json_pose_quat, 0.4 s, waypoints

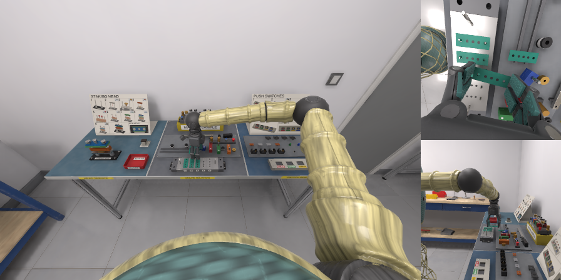R 718 -33 69, 3 0 -100, 94 -33 2, 72. Head -10 42. Camera 133 -15 689, 73 -12 -67, -17 -99 0
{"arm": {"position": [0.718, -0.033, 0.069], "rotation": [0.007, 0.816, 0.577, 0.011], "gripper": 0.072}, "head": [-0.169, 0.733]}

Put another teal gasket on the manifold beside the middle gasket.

{"arm": {"position": [0.668, -0.070, 0.051], "rotation": [0.005, 0.765, 0.644, 0.004], "gripper": 0.067}}
